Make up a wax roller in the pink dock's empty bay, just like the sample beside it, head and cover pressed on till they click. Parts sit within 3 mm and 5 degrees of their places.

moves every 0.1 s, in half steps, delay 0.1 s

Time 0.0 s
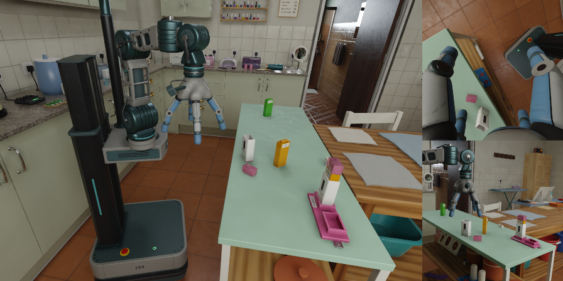C526 R492573423500600500483500599161t500407658i593500658m500593658r407500658e437517468

hold
R500494500
R500482500e500482500
R500466500e500464500
R500452500e500454500
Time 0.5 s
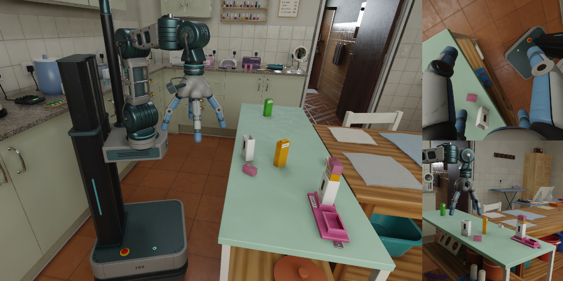C526 R493571423500600500483500599161t500407658i593500658m500593658r407500658e437516468

R500444500e502456502
R500448500e500458500
R500456502e500458500
R500456500e502458500
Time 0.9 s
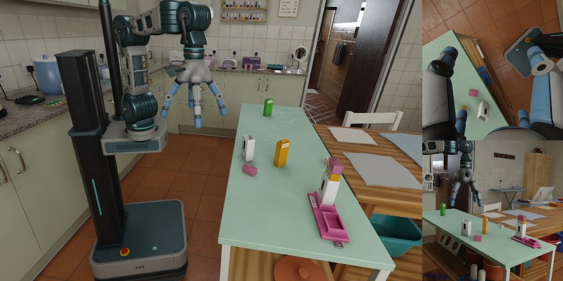C526 R493560423500600500483500599161t500407658i593500658m500593658r407500658e437506468

R500458500e502458498
R500468500e500458498
R498484500e498470498
R500496500e500488498
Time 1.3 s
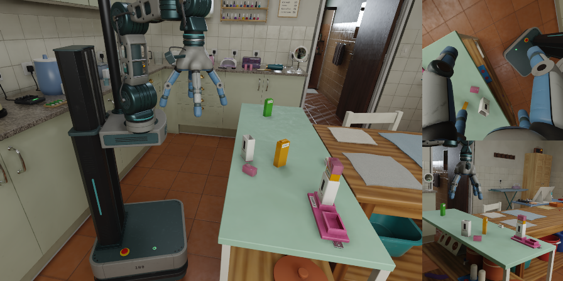C526 R492553423500600500483500599161t500407658i593500658m500593658r407500658e437497468

Re502500498
hold
hold
hold
B500500496
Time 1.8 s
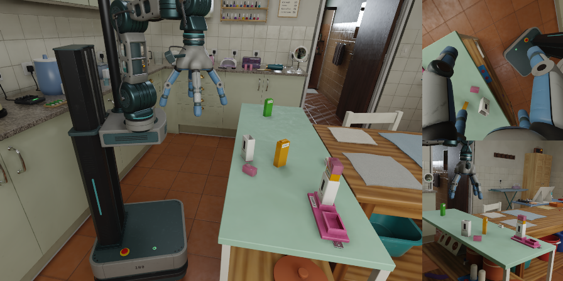C526 R492552423500600500483500599161t500407658i593500658m500593658r407500658e437496468

B500500486
B500500473
R498500500 B500500462
R498500498 B500500452
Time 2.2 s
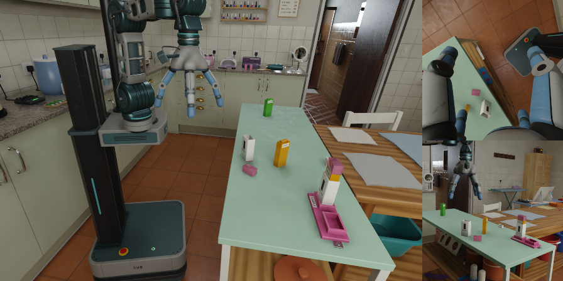C526 R488552419500600500489500599161t500407658i593500658m500593658r407500658e435496467

B500500444
R498500500 B500500437
R498500500 B500500431
B500500426
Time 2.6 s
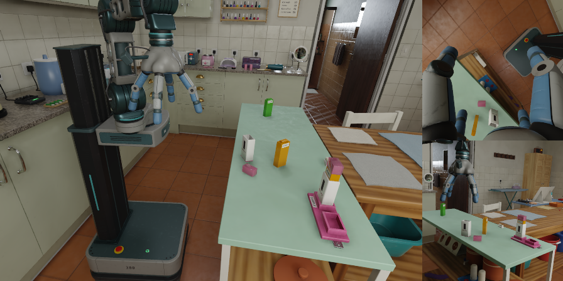C526 R471552406500600500506500600161t500407658i593500658m500593658r407500658e428496463

B500500424
B500500423
B500500424
B500500427
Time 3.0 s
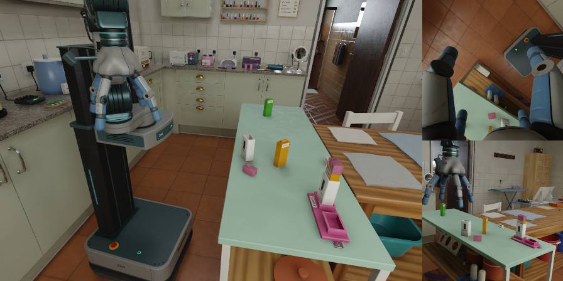C526 R445552395500600500529500596161t500407658i593500658m500593658r407500658e417496460

B500500432
B500500439
B500500447
B500500456
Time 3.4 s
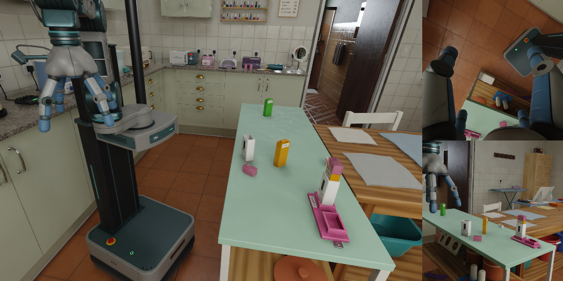C526 R422552390500600500548500588161t500407658i593500658m500593658r407500658e407496459

B500500466
R502498500 B500500477
B500500489
R504500500 B504500501
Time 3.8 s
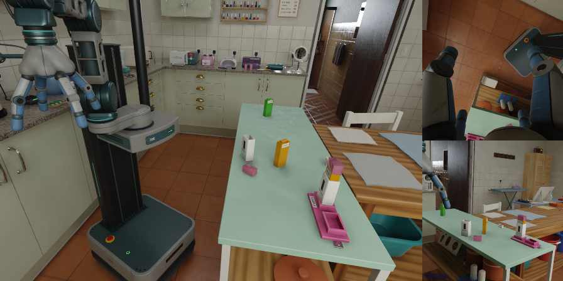C526 R411552389500600500556500583161t500407658i593500658m500593658r407500658e402496460

B514500514
B527501528
B539502541
R506500498 B549502550
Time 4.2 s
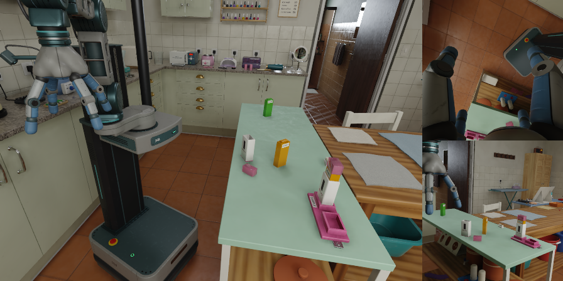C526 R421552386500600500553500585161t500407658i593500658m500593658r407500658e409496456

B556503555
B559503559
B560503559
B557503555
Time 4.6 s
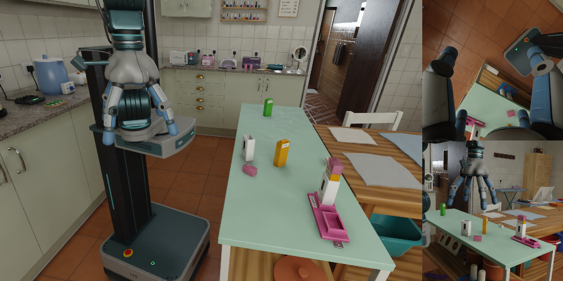C526 R468552377500600500536500593161t500407658i593500658m500593658r407500658e438496445

B550503549
B540502539
B529501526
B516501513
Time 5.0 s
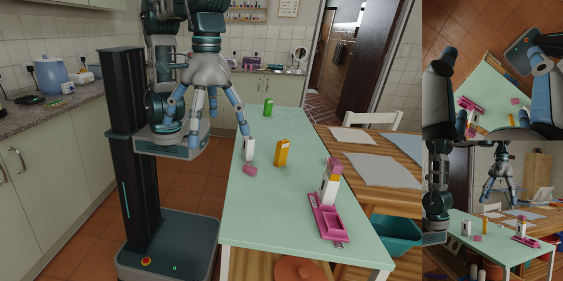C526 R504552376500600500522500598161t500407658i593500658m500593658r407500658e467496439

R494500500
hold
hold
hold
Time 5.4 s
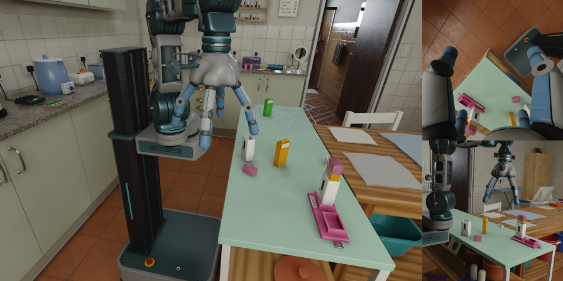C526 R507552376500600500521500598161t500407658i593500658m500593658r407500658e472496438

R509506513500502500500t500506500i494500500m500494500r506500500 B500500500
R518512529t500512500i488500500m500488500r512500500
R535520552500504500500t500512500e488500523
R545528569500506500500t500511499i489500499m500489499r511500499
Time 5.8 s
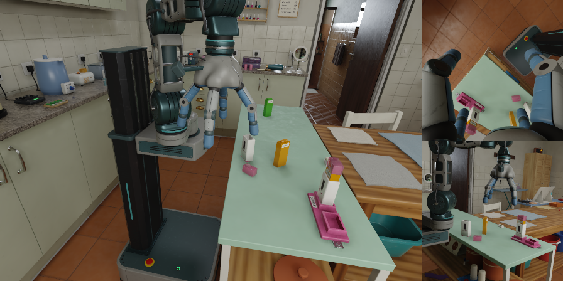C526 R510554380500600500522500597151t500415658i585500658m500585658r415500658e471496440

R551534582500508500500t500511500i489500500m500489500r511500500
R554536588500508500500t500511500i489500500m500489500r511500500
R552536590500508500500t500512500i488500500m500488500r512500500
R548536591502508500500t500512500i489500500m500489500r511500500
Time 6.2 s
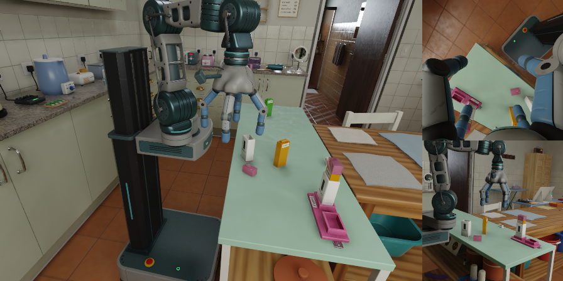C526 R519561396500600499527501596128t500427658i574500658m500574658r426500658e468497447

R546538591502508498500t500512500i489500500m500489500r511500500
R546538591502506498500t500512500i489500500m500489500r511500500
R544536593502506500500t500512500i489500500m500489500r511500500
R542536595502508500500t500505500i488500500m500489500r512500500
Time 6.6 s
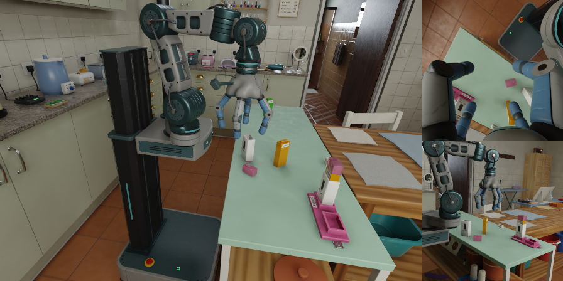C526 R530570418500600499533501594097t500444658i560500658m500560658r440500658e466499450

R539538597502508500500t500505500i490500500m500495500r510500500
R537536597502508498500t500503500i495500500m500495500r505500500e514504477
R535536599502508498500i497500499m500496499r503500499
R531536598502508500500t500510498i487500497m500484497r513500497
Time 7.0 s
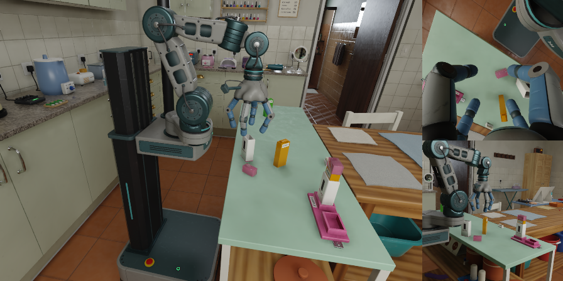C526 R539578438500600499539501592083t500450658i550500658m500552658r450500658e467501447

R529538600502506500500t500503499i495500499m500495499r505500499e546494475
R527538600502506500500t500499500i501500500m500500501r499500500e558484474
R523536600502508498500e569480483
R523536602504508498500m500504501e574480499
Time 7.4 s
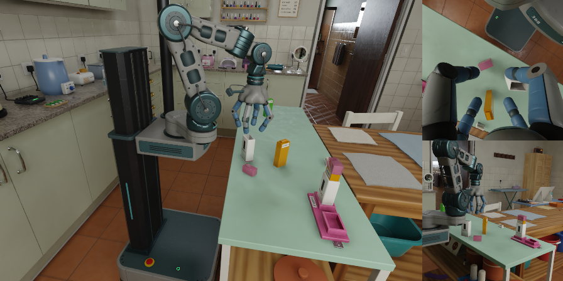C526 R544585457499600499544501590071t500455657i544500656m500545657r456500656e477500441

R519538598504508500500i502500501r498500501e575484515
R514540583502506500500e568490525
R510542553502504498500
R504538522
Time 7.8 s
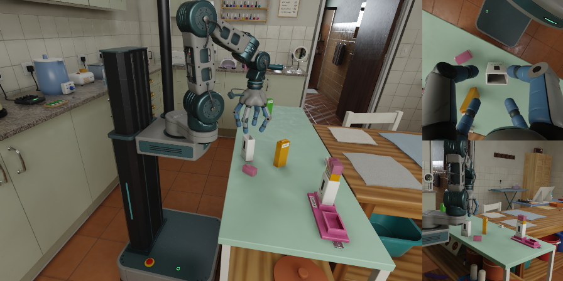C526 R548594478500600499549501587078t500452657i548500658m500548658r452500658e493496443

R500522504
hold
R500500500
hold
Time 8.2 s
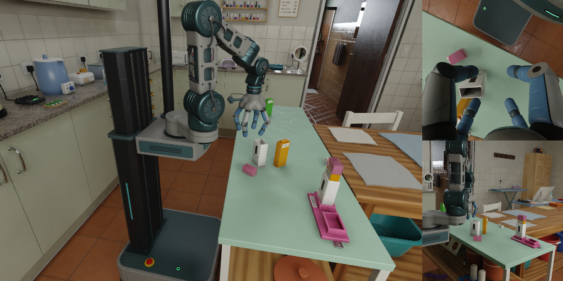C526 R548598479500600500549500587078t500452657i548500658m500548658r452500658e497496446

hold
R513500489i499500500m500499500r501500500
R526500476500502500500t500504500i493500499m500493499r507500499
R543500461500504500500t500501500i499500500m500499500r501500500
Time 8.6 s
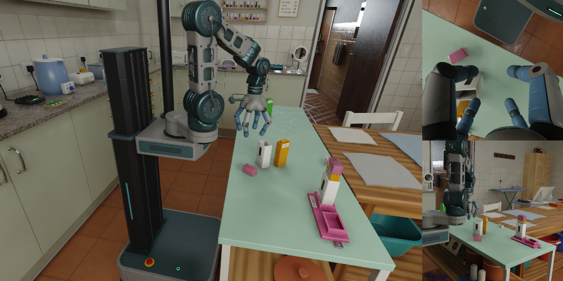C526 R550599478500600500550500587077t500452657i548500658m500548658r452500658e497496446

R551500451500506500500t500505499i492500498m500492498r508500498
R545500457t500499500i501500500m500501500r498500500
R532500468500504500500t500499500
R517500483
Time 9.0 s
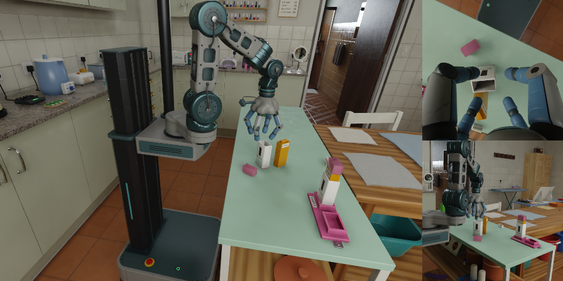C526 R560599469499600500552500585070t500455657i543500657m500543657r456500657e501496448

hold
hold
Ri501500500m500501500
R502502500
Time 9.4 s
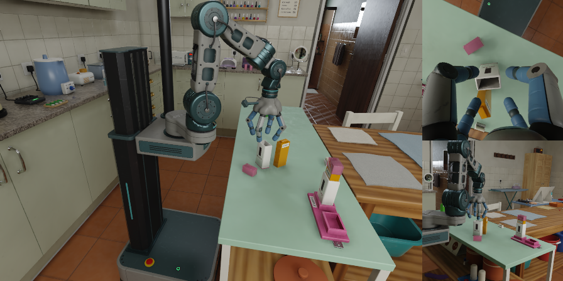C526 R561599468500600500553500585073t500454657i546500657m500546657r454500657e503496448

R509510493
R515520487
R513530489500498500500
R504534496
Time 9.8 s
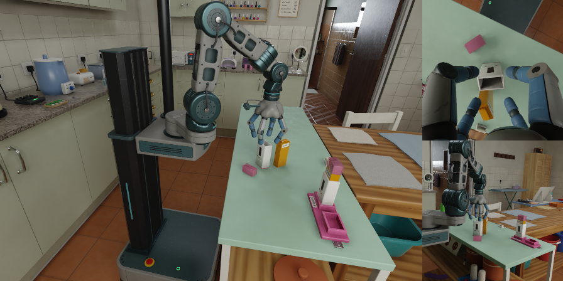C526 R563602466500600500553500585074t500454657i546500657m500546657r453500657e505496448

R500534500
R500530500
R500518500
hold
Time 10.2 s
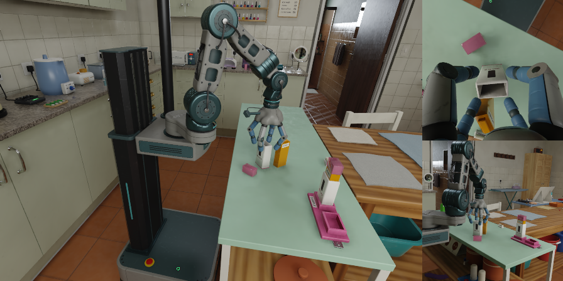C526 R563609466499600500552500585074t500454657i546500657m500546657r453500657e510497450

R500500500
Rt500505500i495500500m500495500r505500500
Rt500511500i489500500m500489500r512500500
Rt500511500i489500500m500489500
